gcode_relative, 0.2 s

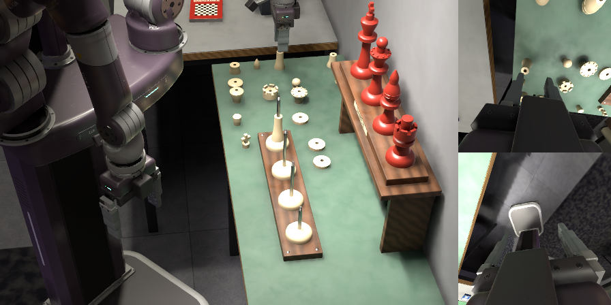R 315 -151 202, 0 0 -100, 0 -100 0, 94. L 85 627 100, 1 0 -100, 72 -70 1, 44. Base. Camera 1049 -726 1163, -49 57 -66, 77 64 -2

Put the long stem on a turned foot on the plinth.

T1 G91 G1 X-0.3 Y-0.1 Z0.1
T2 G91 G1 X-11.7 Y15.3 Z-7.2 A-0.2 B0.1 C-1.6 S44.4
